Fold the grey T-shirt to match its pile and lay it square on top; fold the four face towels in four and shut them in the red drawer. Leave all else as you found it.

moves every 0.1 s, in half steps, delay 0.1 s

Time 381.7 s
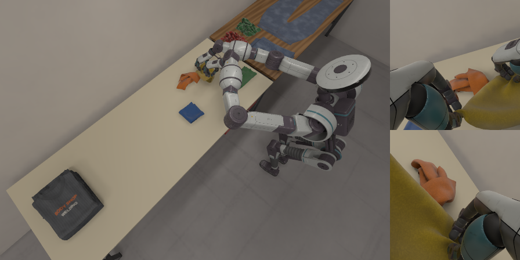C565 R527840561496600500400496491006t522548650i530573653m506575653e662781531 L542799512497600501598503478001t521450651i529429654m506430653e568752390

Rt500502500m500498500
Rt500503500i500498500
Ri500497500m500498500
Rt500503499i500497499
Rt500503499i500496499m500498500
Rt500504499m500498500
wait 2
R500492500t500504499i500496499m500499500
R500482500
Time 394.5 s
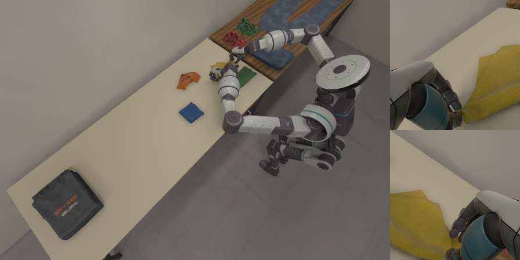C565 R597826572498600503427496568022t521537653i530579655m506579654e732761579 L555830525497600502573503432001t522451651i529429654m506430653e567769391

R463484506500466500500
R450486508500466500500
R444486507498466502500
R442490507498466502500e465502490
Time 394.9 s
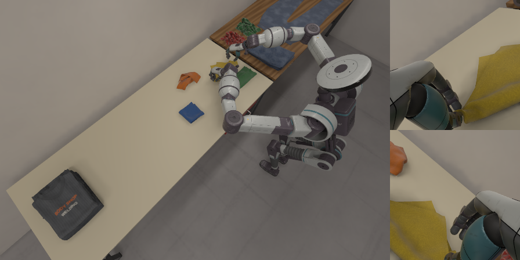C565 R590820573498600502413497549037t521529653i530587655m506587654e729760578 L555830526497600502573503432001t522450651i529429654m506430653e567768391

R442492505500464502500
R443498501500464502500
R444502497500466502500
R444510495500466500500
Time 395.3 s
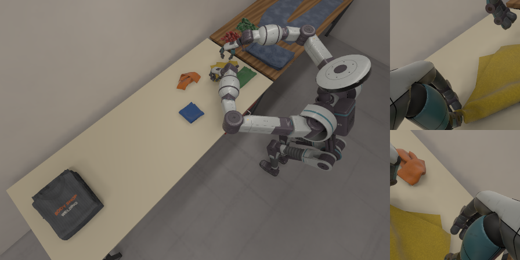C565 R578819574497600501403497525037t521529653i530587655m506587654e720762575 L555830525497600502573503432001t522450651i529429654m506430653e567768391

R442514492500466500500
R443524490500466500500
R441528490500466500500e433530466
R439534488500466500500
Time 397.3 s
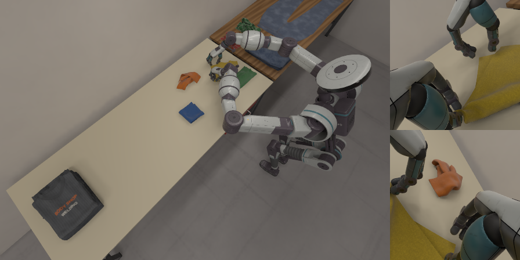C565 R554833569500600500403500476035t521530653i530586655m506586654e690776560 L555830525497600502573503432001t522450651i529429654m506430653e567768391

R487530494501492496500t500501500i500499500m500499500
R496522497t500498500i500501500
R500518500
R502518500i500501500e500500502
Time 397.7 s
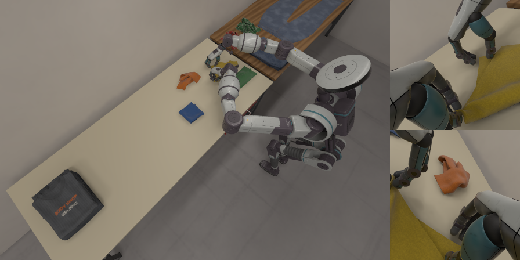C565 R552838568502600500404502472033t521532653i530585654m506585654e684779555 L555830525497600502573503432001t522450651i529429654m506430653e567768391

R500512500e500498502
hold
Rt500499501
R500506502
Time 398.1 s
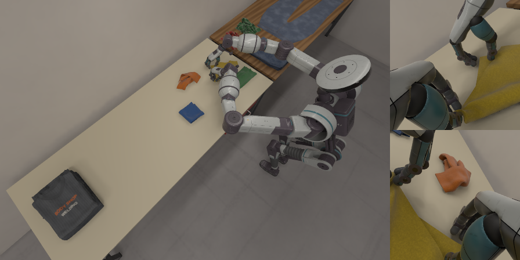C565 R552840568502600501404502472034t521531653i530585654m506585654e684779555 L555830525497600502573504432001t522451651i529429654m506430653e567769391

Rt500500501i500499500m500498500
R502506502t500501500m500499500
R504506503t500505499i500497500m500498500
R506508503t500503500i500498500m500498500
R506506501500500500500t500504500i500496500m500496500
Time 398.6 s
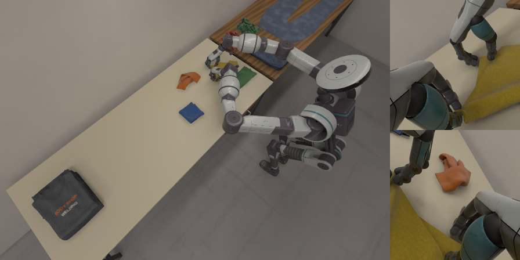C565 R552840568502600501404503472029t522533653i530583654m506583654e684779555 L555830525497600502573504432001t522450651i529429654m506430653e567769391

R504506501t499500500i500499500m500499500
R504506503500500498500t500503499i500497499m500498499
R504506503t500501500i500498500m500498500
R504506503t500502501i500497501m500496501
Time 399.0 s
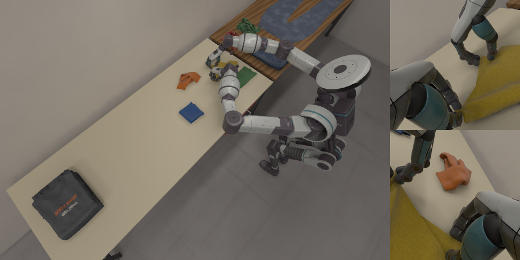C565 R553840569504600501404504472023t522537652i529580654m506580654e685779556 L555830525497600502573504432001t522451651i529429654m506430653e567769391

R508506503500500500500m500496501
R510506504t500499501i500499500m500499500
R510506504t500503499i500496499m500497499
R510506504t500507498i500493498m500496498
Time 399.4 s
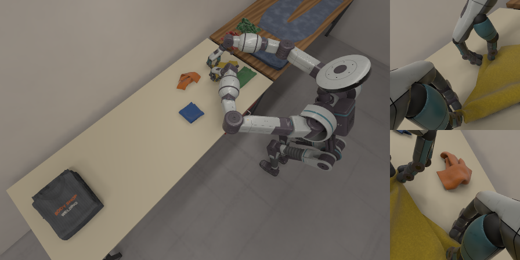C565 R554840569504600501404504472016t522541653i529578655m506577655e686779557 L555830525497600502573504432001t522451651i529429654m506430653e567769390

Rt501509498i500492498m500495499
Rm500497499
Rt500504499i500497499
Rt500504499i500497499m500498499
Rm500498500
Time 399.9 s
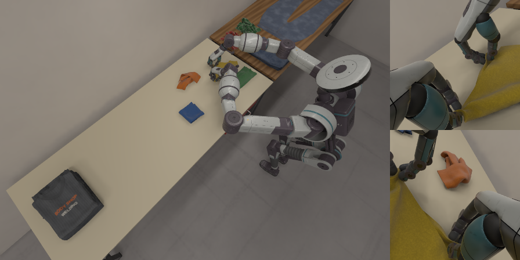C565 R555840569504600501404504472003t522548651i529571653m506572653e687779558 L555830525497600502573503432001t522450651i529429654m506430653e567769391

hold
Rt500504499i500496499
hold
Rm500498499
Rt500505499i500496499
R498500500
R498494500m500499500
R496488499i500495499m500498500
R494484501
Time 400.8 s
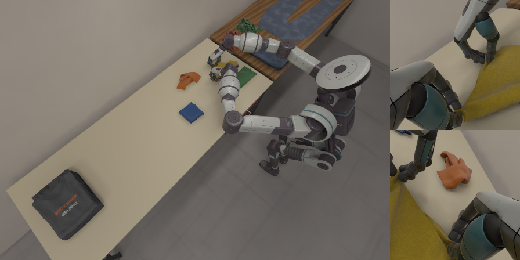C565 R555839569504600501404504472001t522548651i530571653m506570653e687779558 L555830525497600502573503432001t522450651i529429654m506430653e567769391

R494482501t500506498
R496482499i500494498m500498499
R496482501
R496484501
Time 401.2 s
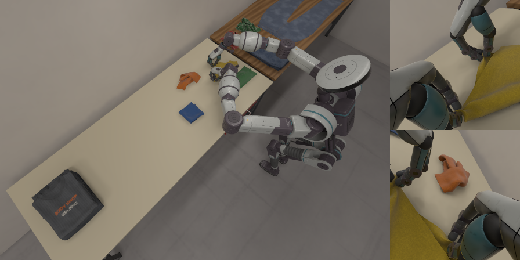C565 R554836569504600501404504472001t522548652i530570654m506569653e686777557 L555830525497600502573503432001t522450651i529429654m506430653e567769391

R496484501
R496484501
R498486502
R498492500
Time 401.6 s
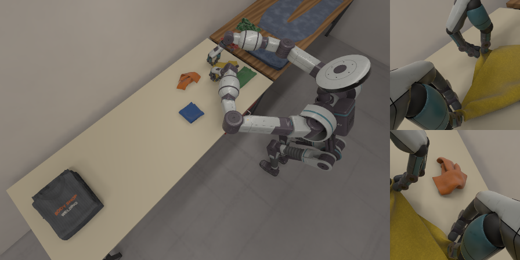C565 R553832570504600501404504472001t523548652i530570654m506569653e685776556 L555830525497600502573503432001t522450651i529429654m506430653e567769391

hold
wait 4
R502498500
hold
hold
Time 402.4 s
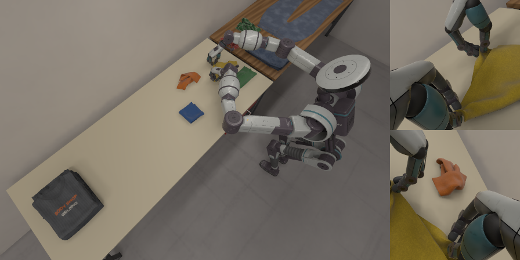C565 R553832570504600501404504472001t523548652i530570654m506569653e685775556 L555830525497600502573503432001t522450651i529429654m506430653e567769391

hold
R498474510500510500500 L497476504500510500500
R499448518500518502500e514464511 L494452509500522500500
R500430522499522506500e519456517 L492436513500528500500
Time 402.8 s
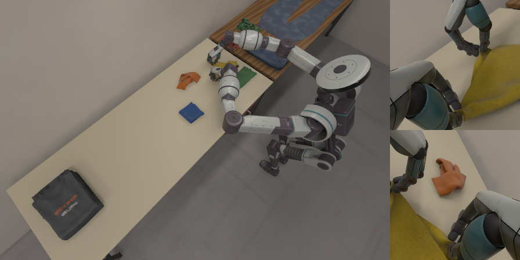C565 R553830570504600501404504474001t523548652i530570654m506569653e685775557 L555829526497600502572503430001t522451651i529429654m506430653e567768390

R505436521499522506500 L492440513500528498500
R504438523499524506500 L489442516500528498500
R504438525501524504500 L487442520500528500500e502476502
R506438523501524504500 L488442520500528500500e502476512
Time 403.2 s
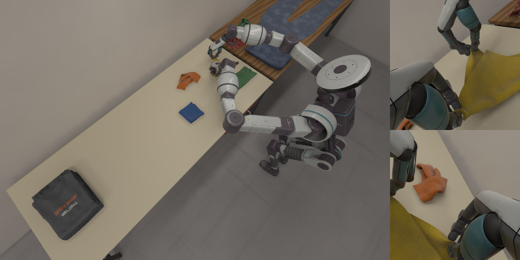C565 R553817575500600500400500490001t522548652i530570654m506569653e690766560 L553816528498600502557503418001t522451651i529429654m506430653e567764390

R510436524499524504500 L487436520502528500500e502478512
R512436524499524504500 L487440520502530498500
R512438524499524504500 L486440524500530498500
R512442524500524502500 L486440526500532498500
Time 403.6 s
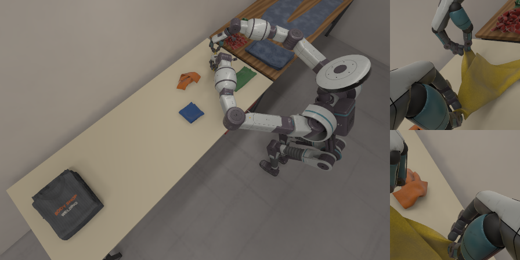C565 R555804580497600500400497507001t522548652i530570654m506569653e694758562 L551804533498600503539504408001t523451651i529429654m506430653e568759392

R515442531500526500500e516456503 L485440528500532500500
R518442527500526500500e512452502 L485442528500534500500
R520440528502526500500e516452503 L485442530500534500500
R524444526500524500500 L483444532500534500500t500494498
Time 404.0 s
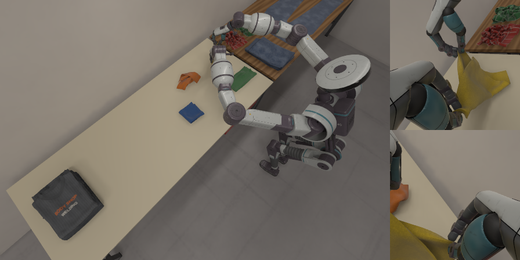C565 R558792586496600501403496525001t521548651i530570654m506569653e697750563 L548791538499600503516503401001t523451651i529429654m506431653e569757400

R526446529500526498500 L480444535500532500500
R528452527500526498500 L480450537500532500500e518482574
R527456521502528500500e516462501 L477454539500532500500e527478582
R530462517500530500500e520460501 L473458540500534500500
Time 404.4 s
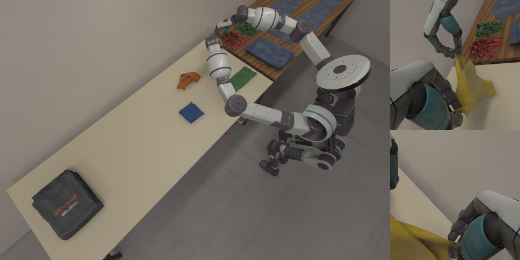C565 R563781591497600501410497542001t521548651i530570654m506569653e701743564 L544780545501600504493504400001t523451652i529428654m506431653e571755414

R528458517500530500500 L474458544500532502500
R526478514500526498500 L479474539498526502500
R518482513502520498500 L480480535498520502500
R515486509500518498500 L479484529500516502500
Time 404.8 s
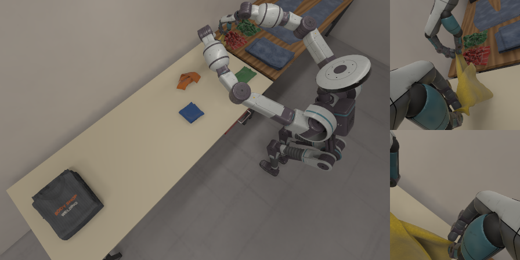C565 R568773594497600502420496560001t521548651i530570654m506569653e705736564 L539772553502600504471504404001t523451652i529428654m506431653e580750435

R513486504500514500500 L484488524500514502500
R510490502500508500500 L494490513
hold
L496500497497500504500
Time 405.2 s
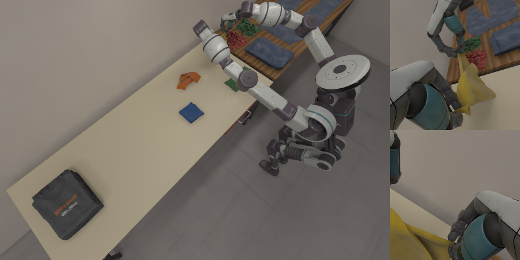C565 R571771596497600502426496567001t521548651i530570654m506569653e706733564 L537770559502600504462504408001t524451652i529428654m506431653e591745452

hold
hold
L502500500500500500500
hold
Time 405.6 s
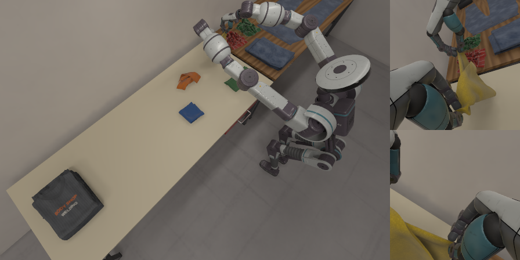C565 R571771596498600502426497567001t521548651i530570654m506569653e706733564 L536770558501600503462503408001t524451652i529428654m506431653e591744453

hold
hold
hold
hold
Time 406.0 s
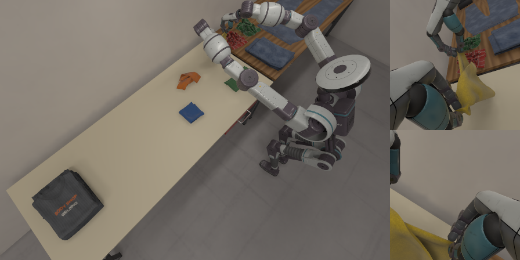C565 R571771596497600502426496567001t521548651i530570654m506569653e706733564 L536770558501600503461503408001t524451652i529428654m506431653e591745452

hold
hold
hold
hold
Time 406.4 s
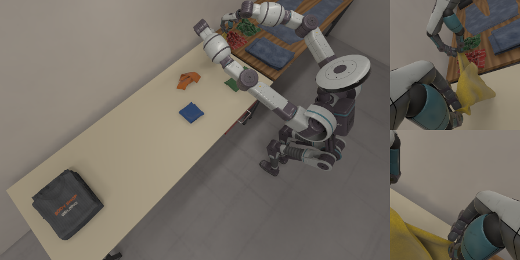C565 R571771596498600502426496567001t521548651i530570654m506569653e706733564 L536770558501600503462503408001t524451652i529428654m506431653e591745452

hold
hold
hold
hold
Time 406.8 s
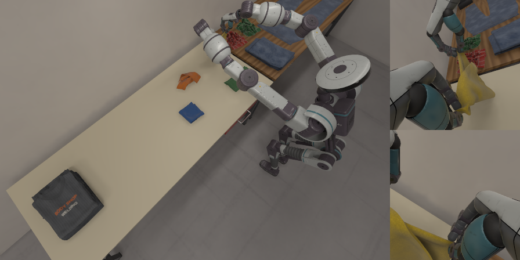C565 R571771596498600502426497567001t521548651i530570654m506569653e706733564 L536770558501600503462503408001t524451652i529428654m506431653e591745452

hold
hold
hold
R507468481 L517516493500510500500
R515434460e515460492 L539534486500520500500
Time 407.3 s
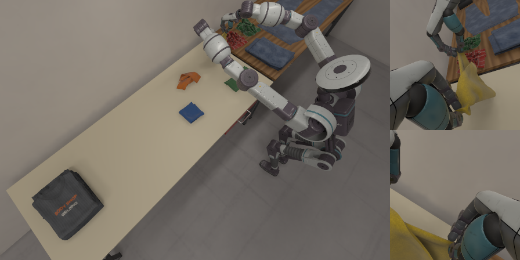C565 R571771596498600502426496567001t521548651i530570654m506569653e706733564 L536770558501600503462503408001t524451652i529428654m506431653e591745452

R519412446e518446489 L548544478500524500500
R520414442 L551540476500526498500
R521416447 L550542480500526498500
R520424455 L547544486500524498500
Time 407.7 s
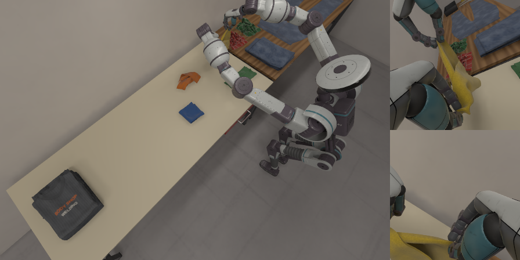C565 R574756586497600503426496567001t521548651i530570654m506569653e709725562 L545777555501600503448503415001t524451652i529428654m506431653e583752442

R513450474 L530530491
R504480488 L513514494498506498500e495502493
Rm500499500e499494496 L502502498
hold
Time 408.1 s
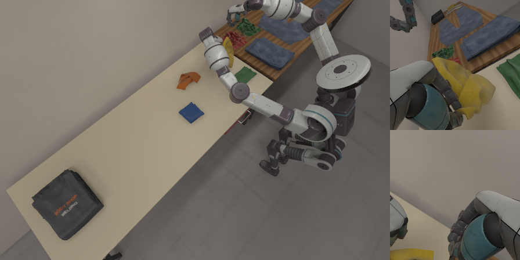C565 R577746580497600503426496568000t522551650i530567653m506568653e711720561 L551783553501600503439503421000t523450651i529428654m506431653e580757437

Rt499495503i500503502m500501502
R500502500t500497503i500501502m500498502
Ri500499501
Rt500503500i500496500m500496500
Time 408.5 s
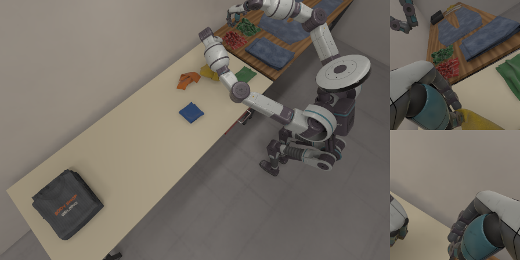C565 R577746580497600503426496568000t521548653i530569654m506568654e711719560 L551783553502600503439503421000t523450651i529428654m506431653e580756438

Rt500503499i500498499m500499499
Rt501508498i500496499m500498499
Rt501511496i500493497m500497498
Rt501510497m500497499
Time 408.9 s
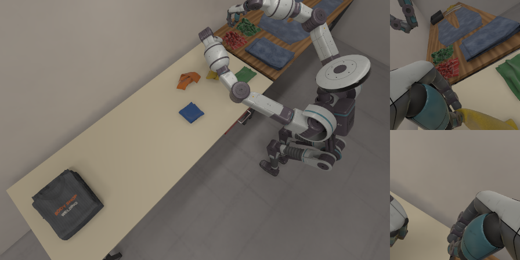C565 R577746580497600503426496568000t522551653i530566654m506565654e711719560 L551783553502600503439503421000t523450651i529428654m506431653e580756438

Rt500501499i500498499m500500501
Rt500501500i499499500m500501501
Rt500500499i499499500
Rt500501500
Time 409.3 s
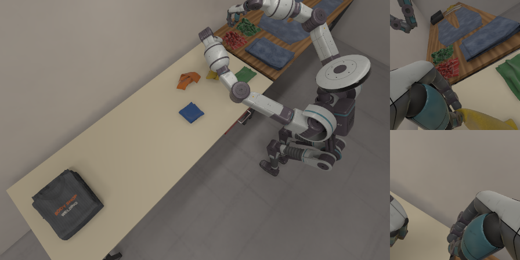C565 R577746580497600503426496568000t521551652i530566654m506564654e711719560 L551783553502600503439503421000t523450651i529428654m506431653e580756438

Rt501502500
hold
R511516506500496500500t501501500i500500499m500502500
R528546515500488500500t500495500i500504500m500507500
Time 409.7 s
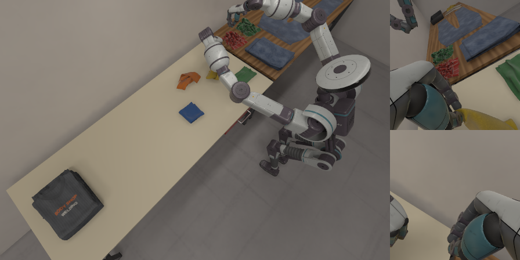C565 R577746580497600503426496568000t521551653i530566655m506564654e711719560 L551783553502600503439503421000t523450651i529428654m506431653e580756438

R543574523500480500500t500496500i500502500m500504500
R544582526500478500500t500493500i500505500m500507500e563548545
R539586519498476500500t500496500i500502500m500503500e556550540
R529586511498476500500t500494500i500505500m500505500e549548533
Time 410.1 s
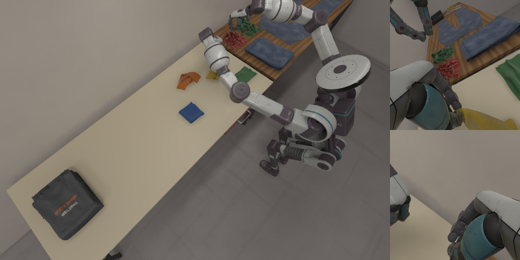C565 R584758584497600503419496559002t521547653i530570654m506570654e720727568 L551783553502600503439503421000t523450651i529428654m506431653e580757438

R520592503500474502500t500497500
R510592500501470504500t500495500i500506500m500505500
R507596497501468506500t501497500i500503500m500503500e532564526
R505596497501468508500t501494500i500505500m500505500e531560521
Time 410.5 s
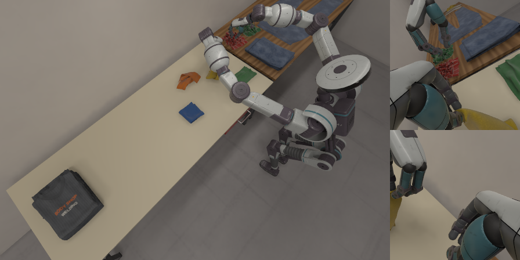C565 R588776585496600503409495542013t521541653i530575654m506575654e729738574 L551783552502600503439503421000t523450651i529428654m506431653e580756438

R503594494501470508500t500497500i500503500m500503500
R503596492501470508500t500495500i500505500m500505500
R500592490501468508500
R500596490501468508500t500494500i500505500m500505500e512564510
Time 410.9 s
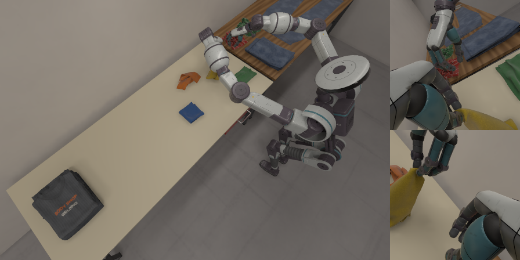C565 R589796583490599502403490521023t521536653i530580654m506580654e734751578 L551783553502600503439503421000t523450651i529428654m506431653e580757438

R497576491499476506500t500492500i500507500m500507500
R498538498t500492500i500508500m500508500
hold
R500498500500500500500
